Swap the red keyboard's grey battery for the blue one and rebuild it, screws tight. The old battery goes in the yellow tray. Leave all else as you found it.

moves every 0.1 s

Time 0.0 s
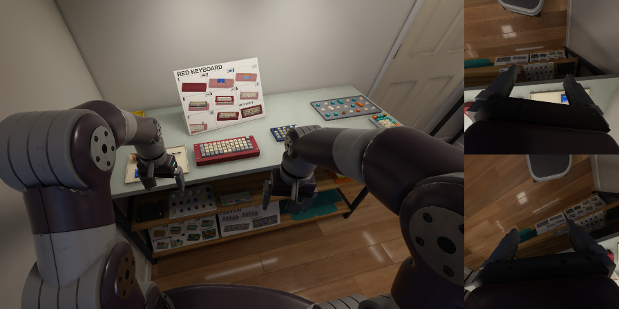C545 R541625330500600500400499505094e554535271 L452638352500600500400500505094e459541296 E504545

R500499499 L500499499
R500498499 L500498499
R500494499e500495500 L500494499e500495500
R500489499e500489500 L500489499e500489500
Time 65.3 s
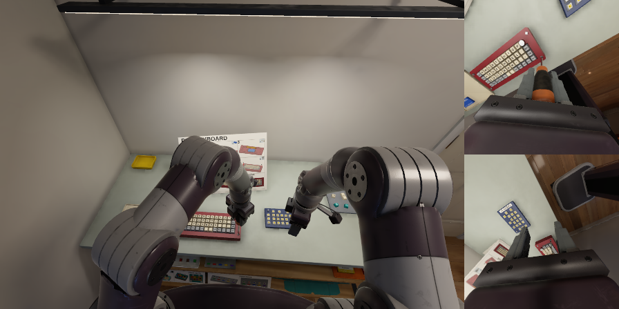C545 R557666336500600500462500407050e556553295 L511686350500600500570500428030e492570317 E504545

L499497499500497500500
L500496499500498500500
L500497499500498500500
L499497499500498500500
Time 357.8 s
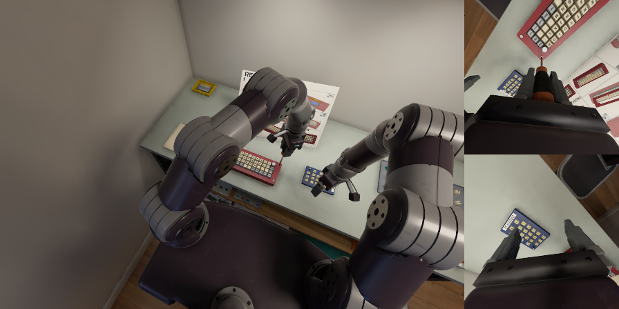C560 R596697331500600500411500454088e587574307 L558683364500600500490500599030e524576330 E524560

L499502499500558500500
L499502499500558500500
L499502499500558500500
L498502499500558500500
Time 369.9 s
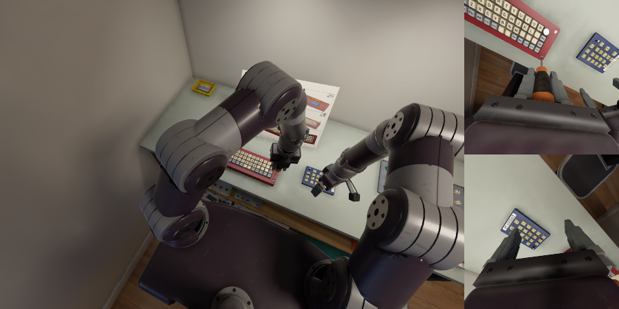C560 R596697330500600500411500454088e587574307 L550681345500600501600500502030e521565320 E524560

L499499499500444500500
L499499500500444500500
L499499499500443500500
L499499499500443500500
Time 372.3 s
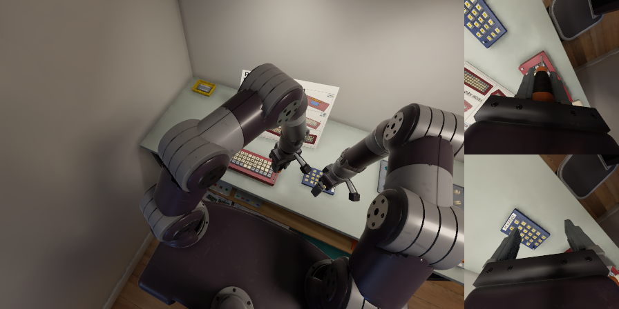C560 R596697331500600500411500454088e587574308 L550683345500600500405500470030e522567321 E524560

L499502500500558500500
L499502499500558500500
L499502499500558500500
L498502499500558500500
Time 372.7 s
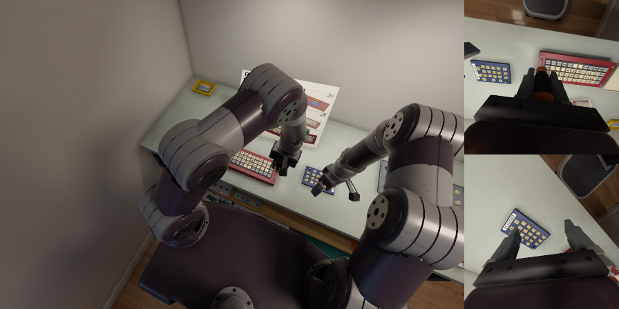C560 R596697331500600500411500454088e587574308 L550683345500600500416500554030e522567321 E524560

L498502499500558500500
L498502500500558500500
L499502500500558500500
L499502499501558500500
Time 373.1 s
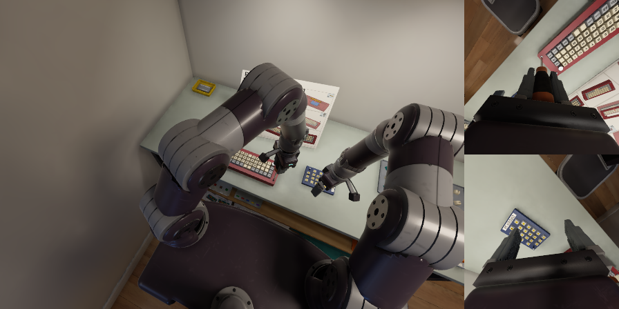C560 R596697331500600500411500454088e587574308 L550683345500600499487501599030e522567321 E524560

L499502499501558500500
L499502500500559500500
L498502500500559500500
L498502500501558499500
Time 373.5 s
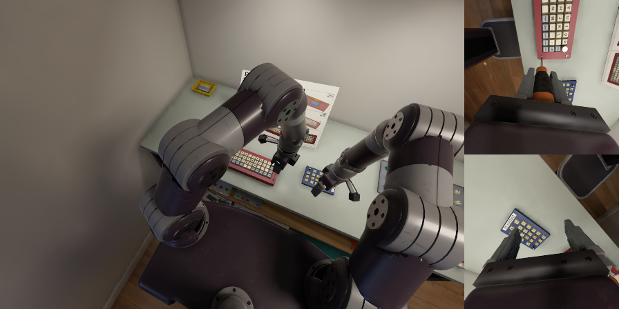C560 R596697331500600500411500454088e587574307 L550683345500600499568500573030e522567321 E524560

L499502499501558500500
L499502500501558500500
L499502500500558500500
L499502500500558500500
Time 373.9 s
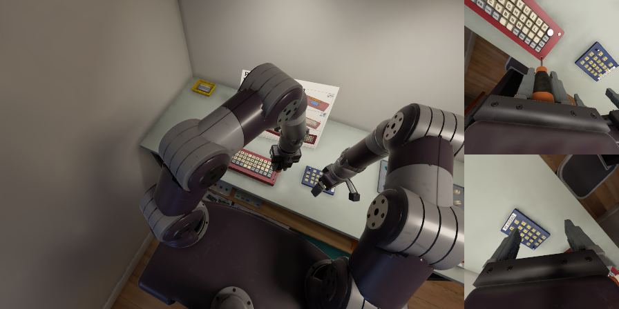C560 R596697331500600500411500454088e587574308 L550683345499600499600501495030e522567321 E524560

L499502499501558499500
L498502499501554499500
L499502500501534499500
L499502500500512500500
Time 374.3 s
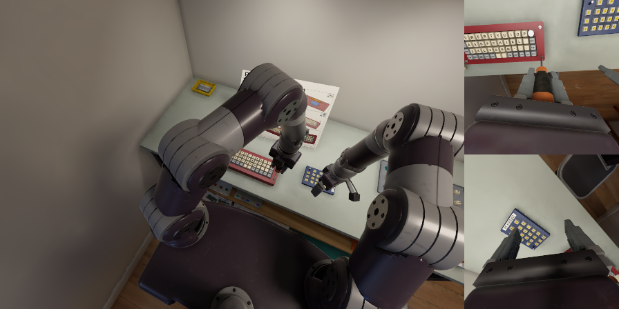C560 R596697331500600500411500454088e587574308 L550683345500600500579500438030e522567321 E524560

hold
hold
L499498499
L499494499501497499500
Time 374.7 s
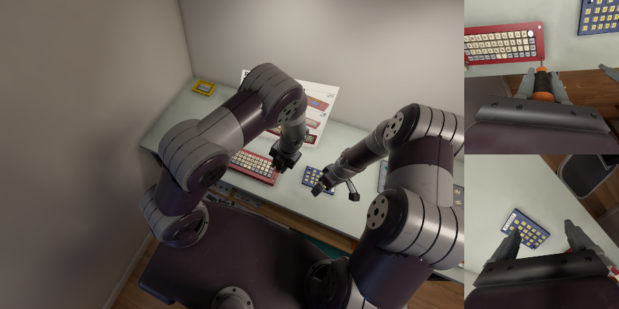C560 R596697331500600500411500454088e587574307 L550683345500600500579500438030e522567321 E524560

L499493500501477500500
L498497499500454500500
L499499499500445500500
L499499499500443500500
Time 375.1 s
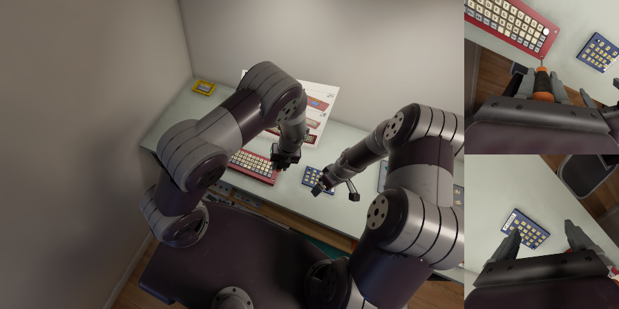C560 R596697330500600500411500454088e587574307 L550682345500600500600500501030e521566320 E524560

L499499499500443500500
L499499499500443500500
L499499499500443500500
L499499499500443500500
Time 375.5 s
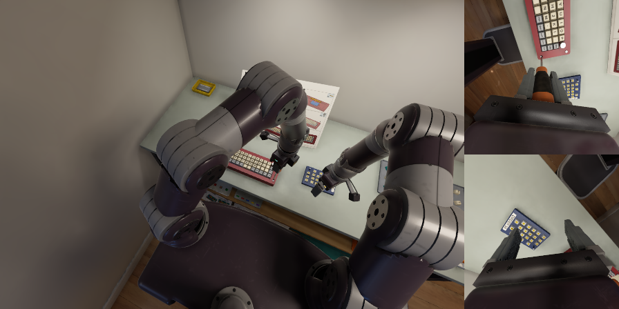C560 R596697330500600500411500454088e587574307 L550682345500600500563500577030e521566320 E524560

L499499499500443500500
L499499499500443500500
L499499499500443500500
L499499499500444500500
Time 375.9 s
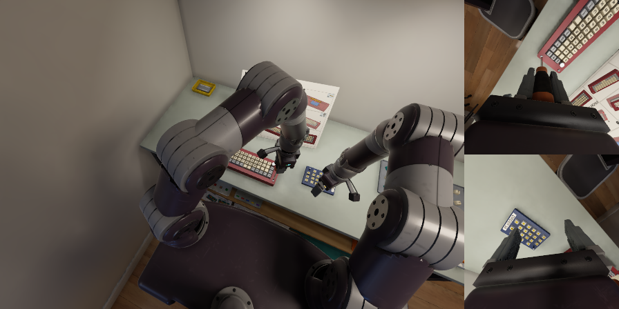C560 R596697330500600500411500454088e587574307 L550682345500600500481500598030e521566320 E524560

L499499499500444500500
L500499500500443500500
L500499500500443500500
L499499499500443500500
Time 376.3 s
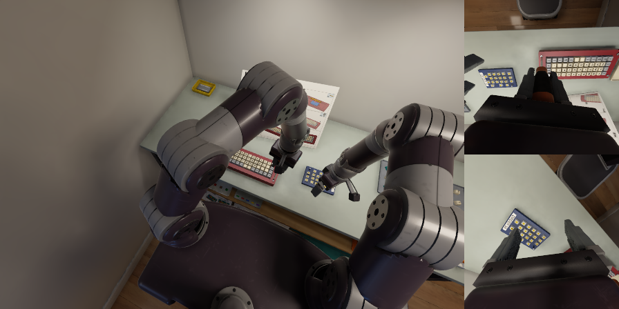C560 R596697330500600500411500454088e587574307 L550682345500600500413500549030e521566320 E524560

L499499499500443500500
L499499499500443500500
L499499499500443500500
L499499499501443500500
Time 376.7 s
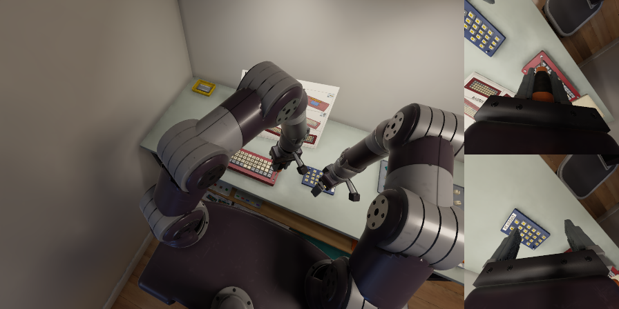C560 R596697330500600500411500454088e587574307 L550682345500600500406499465030e521566321 E524560

L499499499501443500500
L499500499500447499500
L499504499500467499500
L499507500500492500500
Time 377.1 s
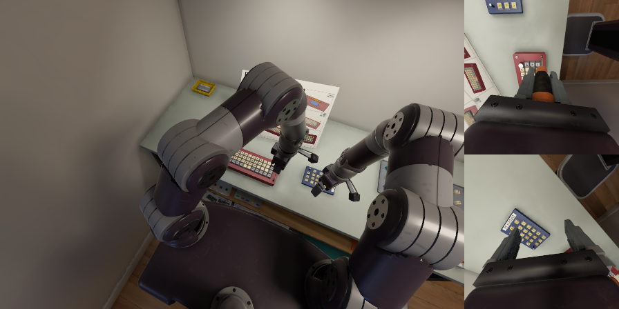C560 R596697330500600500411500454088e587574307 L550683345500600500444500417030e522566321 E524560

L499505500500522500500
L499502499500546500500
L499502499501556500500
L499502499500558500500
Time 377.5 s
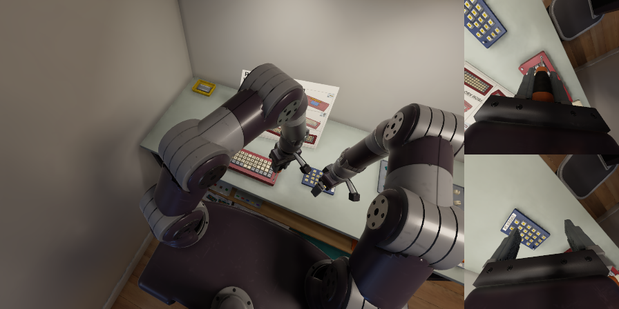C560 R596697331500600500411500454088e587574308 L550683345500600500405500470030e522567321 E524560

L499502500500558500500
L499502499500558500500
L499502499500558500500
L498502499500558500500
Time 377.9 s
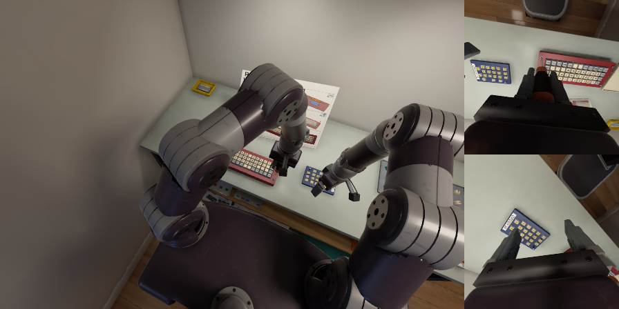C560 R596697331500600500411500454088e587574308 L550683345500600500416500554030e522567321 E524560

L498502499500558500500
L498502499500559500500
L499502500500559500500
L499502500500558500500
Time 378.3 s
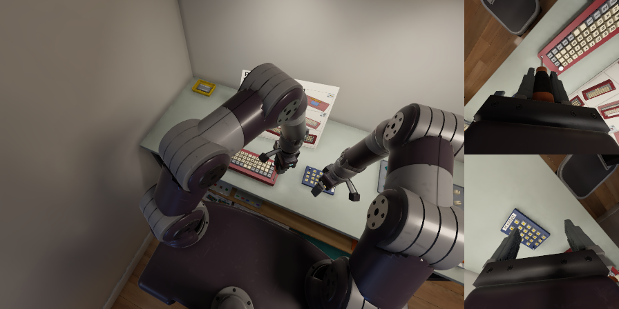C560 R596697331500600500411500454088e587574308 L550683345500600499488501599030e522567321 E524560

L499502499501558500500
L499502499501558499500
L499502500500558500500
L499502500500558500500
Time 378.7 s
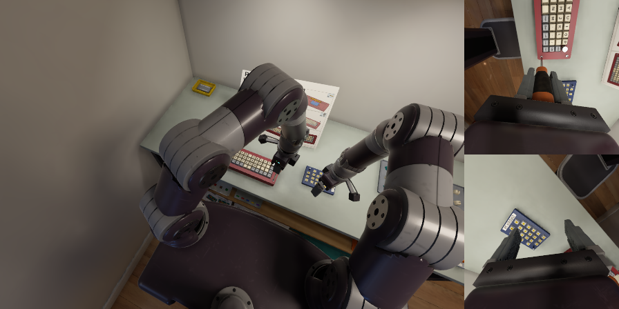C560 R596697331500600500411500454088e587574308 L550683345500600499568501573030e522567321 E524560

L499502500501558499500
L498502499501558499500
L499502500501558499500
L499502500501558500500
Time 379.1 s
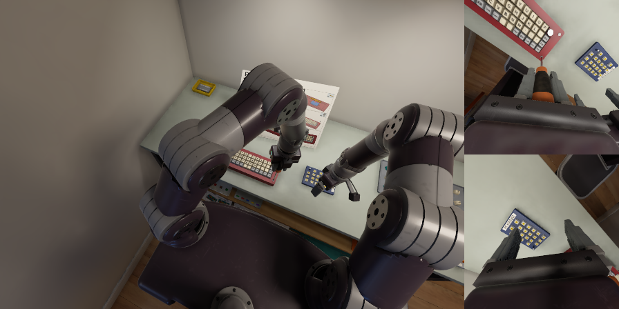C560 R596697331500600500411500454088e587574308 L550683345500600500600500495030e522567322 E524560

L499502500500558500500
L499502500500554500500
L499502499501534499500
L499502499501513499500
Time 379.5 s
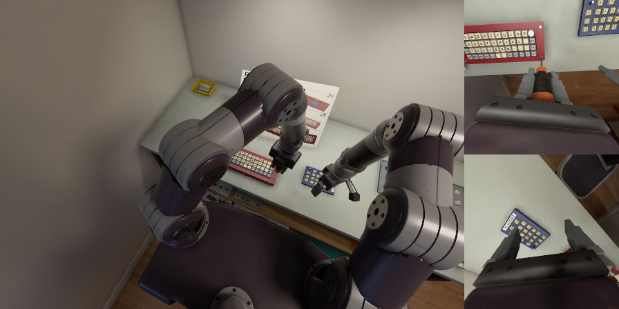C560 R596697331500600500411500454088e587574308 L550683345500600500579500438030e522567321 E524560

hold
hold
L499498500
L499494500500496500500
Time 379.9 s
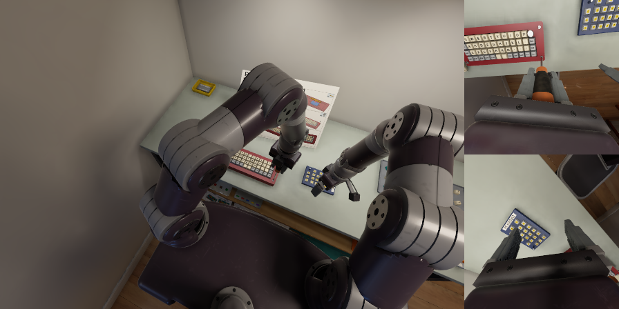C560 R596697331500600500411500454088e587574307 L550683345500600500579500438030e522567321 E524560

L499493500500476500500
L499496499501455500500
L499499498501445500500
L499499498500443500500
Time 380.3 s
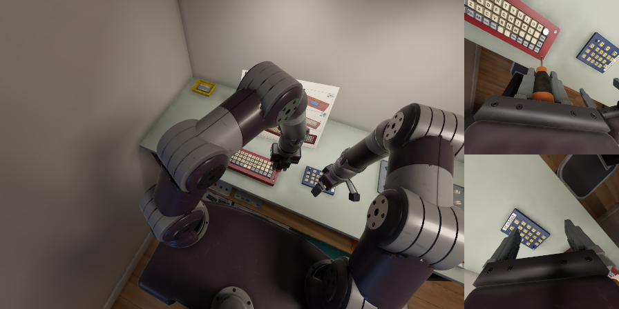C560 R596697330500600500411500454088e587574307 L550682345500600500600500501030e521566320 E524560

L499499499500443500500
L499499500500443500500
L499499500500443500500
L499499499500443500500
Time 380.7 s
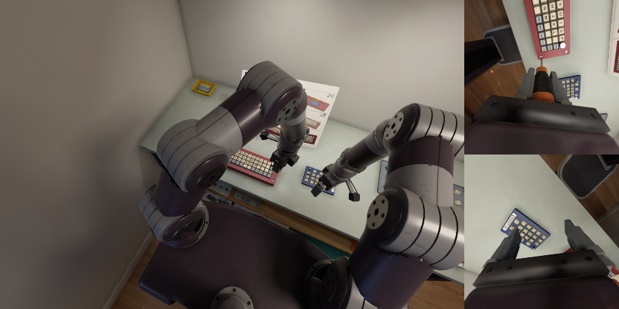C560 R596697330500600500411500454088e587574307 L550682345500600500563500578030e521566320 E524560

L499499499500443500500
L499499499500444500500
L499499499500443500500
L499499499500443500500
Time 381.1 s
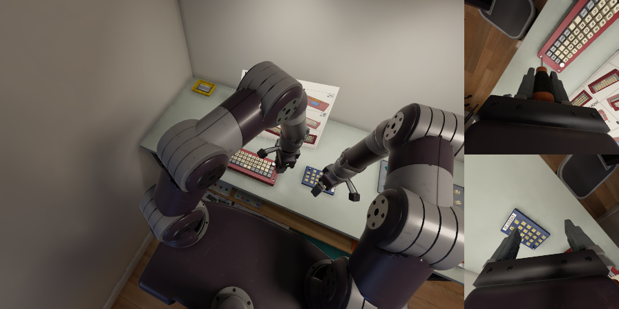C560 R596697330500600500411500454088e587574307 L550682345500600500481500598030e521566320 E524560

L499499499500443500500
L499499499500443500500
L499499499500443500500
L500499499500443500500
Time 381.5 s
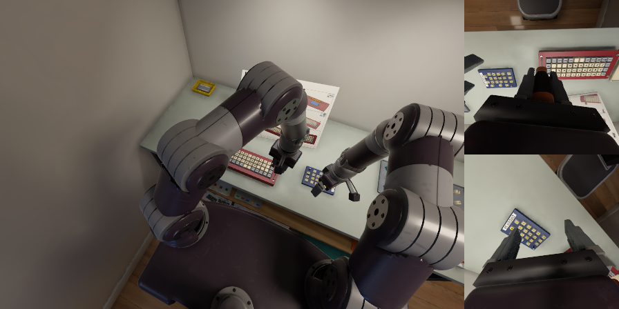C560 R596697330500600500411500454088e587574307 L550682345500600500413500549030e521566320 E524560

L500499499500443500500
L499499499500443500500
L499499499501443500500
L499499499501443500500
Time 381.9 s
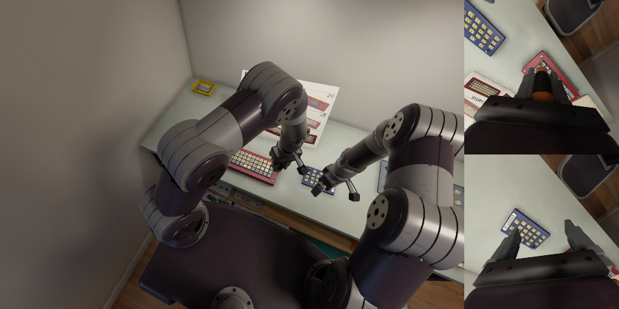C560 R596697330500600500411500454088e587574307 L550682345499600500407499464030e521566320 E524560

L499499499500443499500
L499500500500448499500
L499504500500468500500
L499507499500493500500
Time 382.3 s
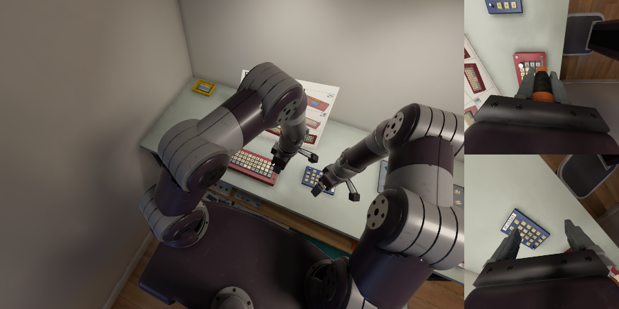C560 R596697330500600500411500454088e587574307 L550683345500600500443500418030e522566321 E524560

L499505499501522500500
L499502499500545500500
L499502499500556500500
L499502499500558500500
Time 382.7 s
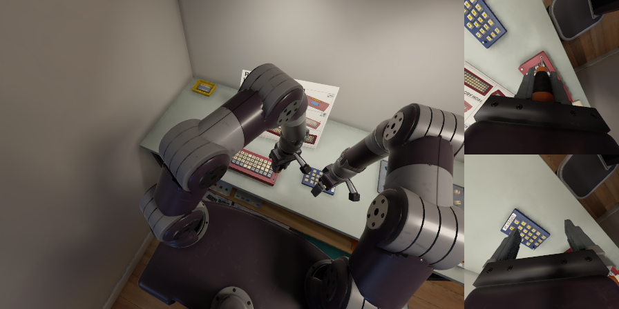C560 R596697331500600500411500454088e587574308 L550683345500600500405500470030e522567321 E524560

L499502499500558500500
L499502500500558500500
L498502499500558500500
L498502499500558500500
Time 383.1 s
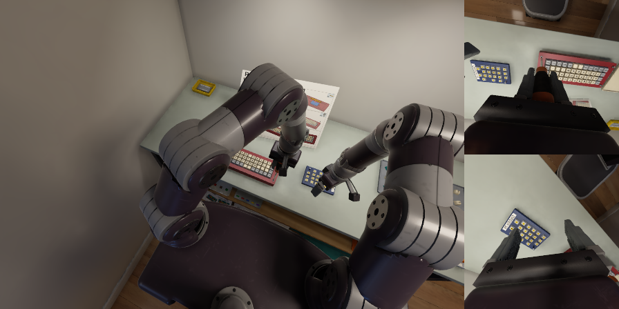C560 R596697331500600500411500454088e587574308 L550683345500600500416500554030e522567321 E524560

L499502499500558500500
L499502500500559500500
L499502499500559500500
L499502499501558500500
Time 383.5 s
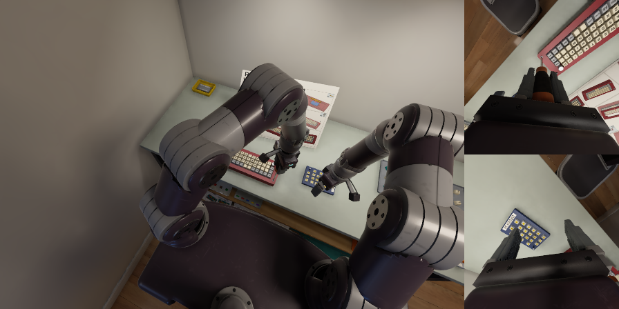C560 R596697331500600500411500454088e587574307 L550683345500600500487500599030e522567321 E524560

L498502499501558499500
L498502500500558499500
L499502500500558500500
L499502500501558500500
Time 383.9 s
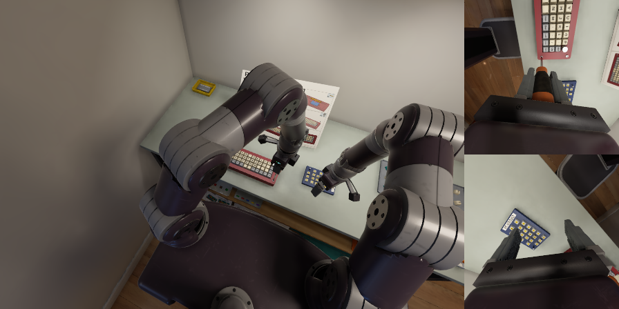C560 R596697331500600500411500454088e587574307 L550683345500600499568500574030e522567321 E524560

L499502499501558500500
L499502499501558500500
L499502500500558500500
L499502500500558499500
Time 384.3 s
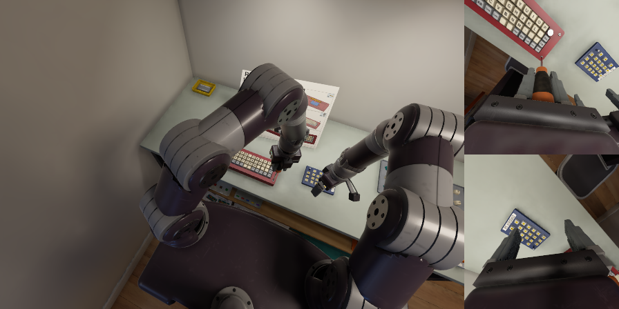C560 R596697331500600500411500454088e587574308 L550683345500600499600500496030e522567322 E524560

L499502499501558499500
L499502499501555499500
L499502500500534500500
L499502500500512500500
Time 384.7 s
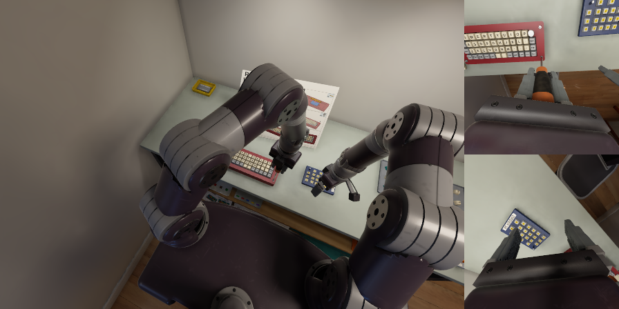C560 R596697331500600500411500454088e587574308 L550683345500600499579500438030e522567322 E524560

hold
hold
L499498499
L499494499501497499500
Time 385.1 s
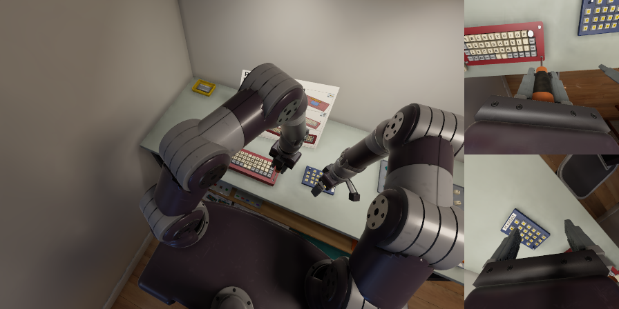C560 R596697331500600500411500454088e587574307 L550683345500600500579500438030e522567321 E524560

L499493499500477500500
L499496499500455500500
L499499499500445500500
L499499499500443500500
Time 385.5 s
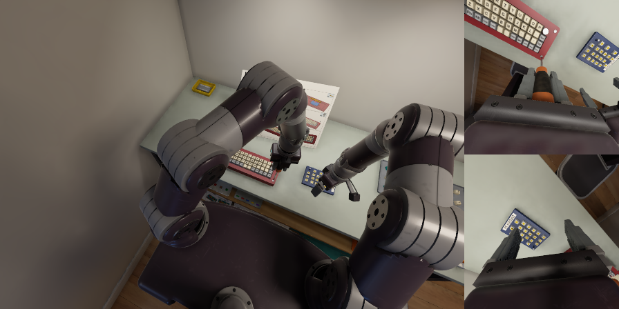C560 R596697330500600500411500454088e587574307 L550682345500600500600500501030e521566321 E524560

L499499500500443500500
L499499500500443500500
L499499499500443501500
L499499499500443501500
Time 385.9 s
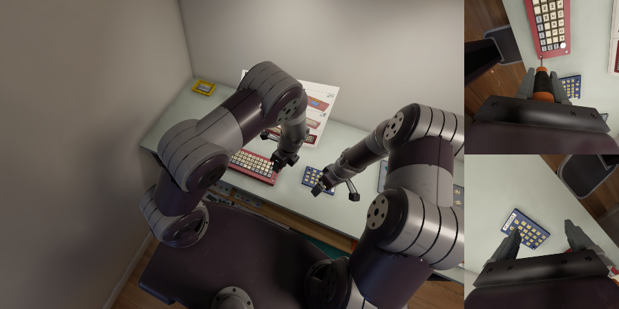C560 R596697330500600500411500454088e587574307 L550682345499600500564500577030e521566321 E524560

L499499499500443500500
L499499499500443500500
L499499499500443500500
L499499499500443500500
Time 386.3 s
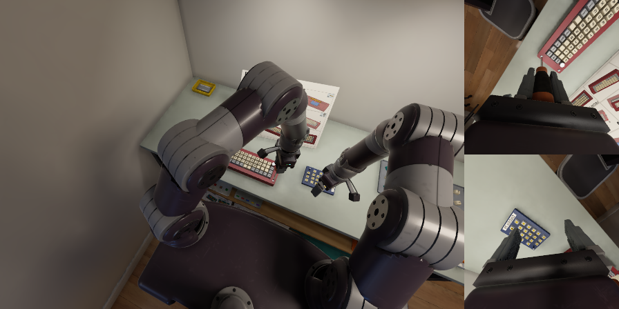C560 R596697330500600500411500454088e587574307 L550682345500600500482500598030e521566321 E524560

L499499499500443500500
L499499499501443500500
L499499499501443500500
L499499499500443500500
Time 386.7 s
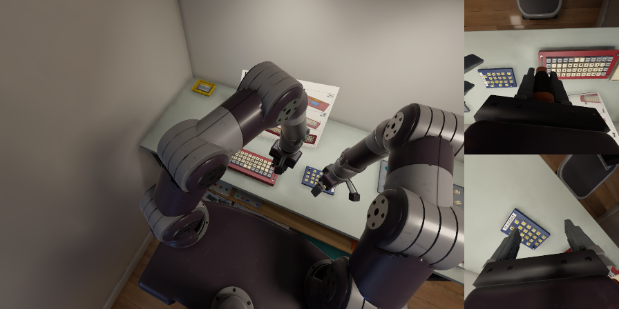C560 R596697330500600500411500454088e587574307 L550682345500600500413500549030e522566320 E524560

L499499499500443500500
L499499499500443499500
L500499499500443499500
L499499499500443500500
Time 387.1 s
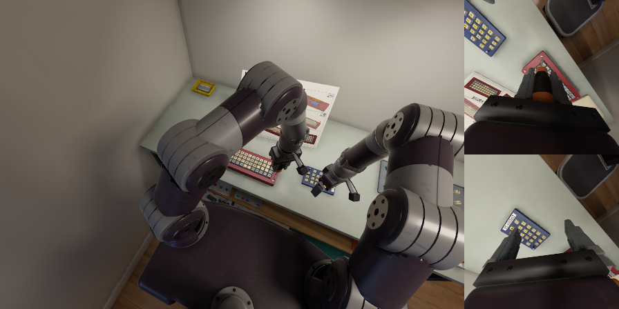C560 R596697330500600500411500454088e587574307 L550682345500600500406500465030e521566320 E524560

L499499500500443500500
L499500500500447500500
L499504499500468500500
L499507499501493500500
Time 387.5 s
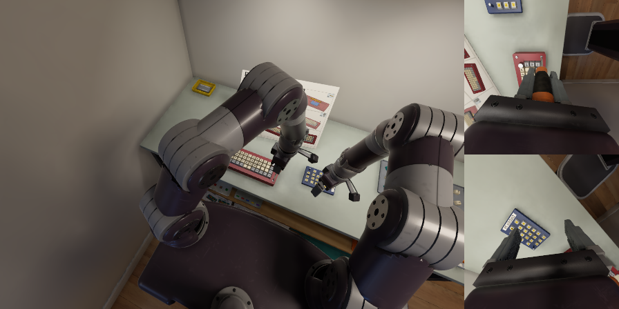C560 R596697330500600500411500454088e587574307 L550683345500600500443500418030e522566321 E524560

L499505499501522500500
L499502499500546500500
L499502499500556500500
L499502500500558500500
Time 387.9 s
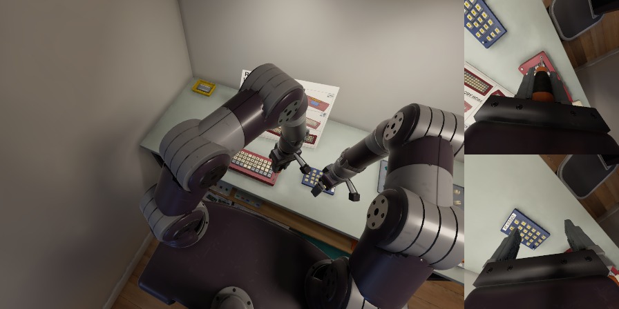C560 R596697331500600500411500454088e587574308 L550684345500600500405500470030e522567321 E524560

L499502499500558500500
L499502499500558500500
L498502499500558500500
L498502499500558500500
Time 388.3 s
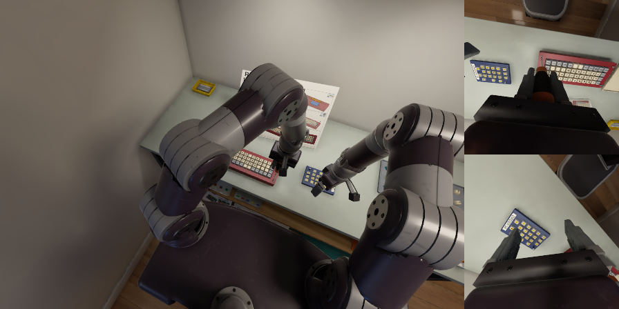C560 R596697331500600500411500454088e587574308 L550684345500600500416500554030e522567321 E524560

L498502499500558500500
L499502499500559500500
L499502499500559500500
L499502499500558500500
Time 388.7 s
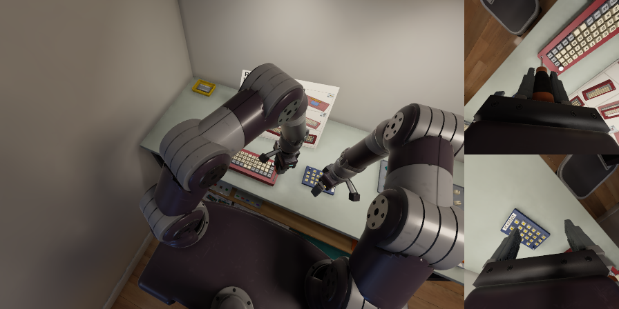C560 R596697331500600500411500454088e587574308 L550684345500600500488500599030e522567321 E524560

L498502499500558500500
L498502499500558500500
L498502499500558500500
L499502499500558500500
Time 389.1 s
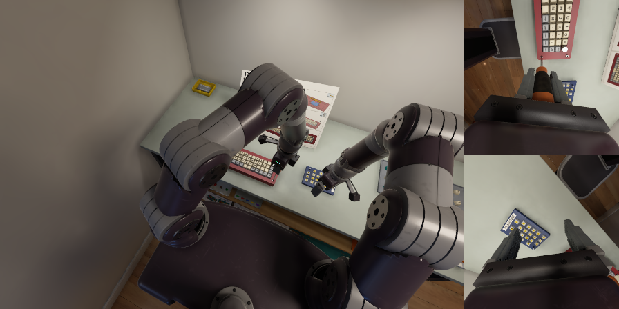C560 R596697331500600500411500454088e587574308 L550684345500600500568500573030e522567321 E524560

L499502499500558500500
L498502499500558499500
L498502499500558499500
L499502499501558500500
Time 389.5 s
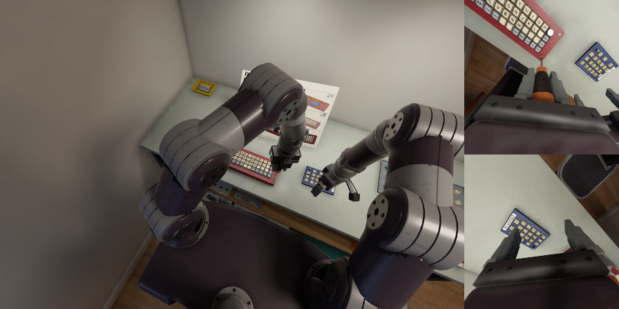C560 R596697331500600500411500454088e587574308 L550684345500600500600500496030e522567322 E524560

L499502499501558500500
L499502500500554500500
L499502500500534500500
L499502500500513499500
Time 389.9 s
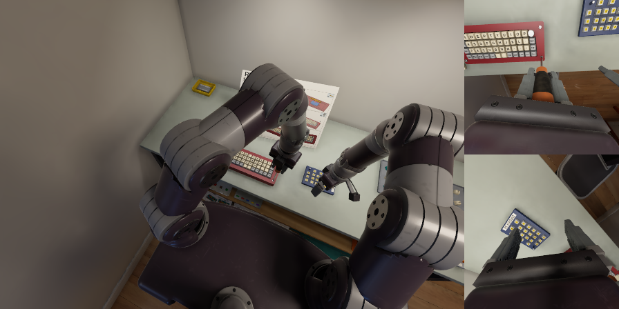C560 R596697331500600500411500454088e587574308 L550684345499600500579500438030e522567322 E524560

hold
L499502499
hold
L499498499
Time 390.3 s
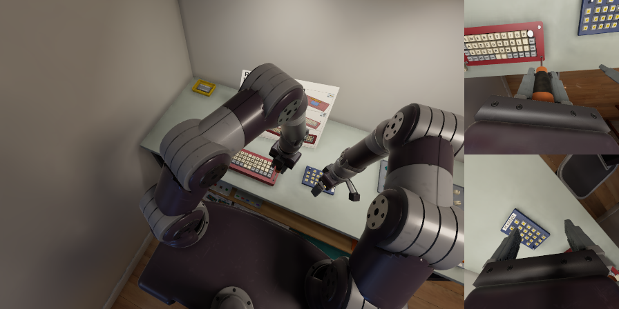C560 R596697331500600500411500454088e587574308 L550684345500600500578500438030e522567322 E524560

L499494499501497500500
L499493500500478500500
L499496499500458500500
L499499499500449500500
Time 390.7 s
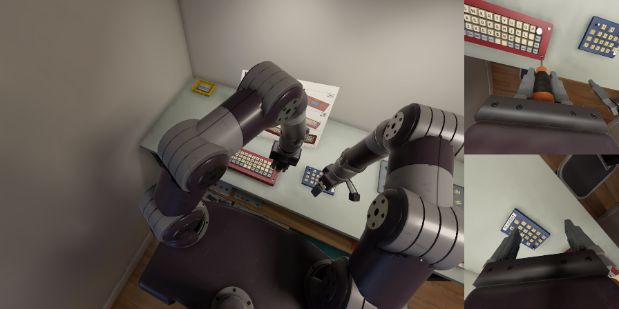C560 R596697330500600500411500454088e587574307 L550682345500600500597500476030e522566321 E524560

L499499499500448500500
L499499499500448500500
L499499499500447500500
L499499499500447500500
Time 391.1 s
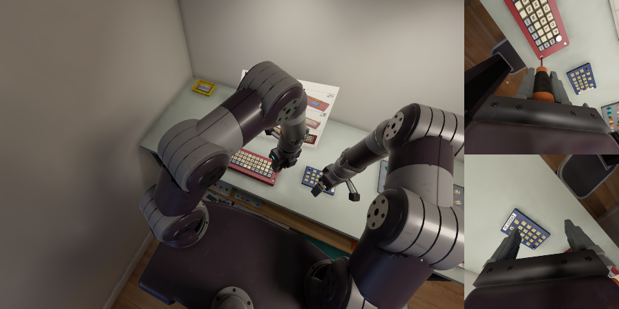C560 R596697330500600500411500454088e587574307 L550682345500600500584500554030e521566321 E524560

L499499499500447500500
L499499499500448501500
L499499499500448501500
L499499499500447500500
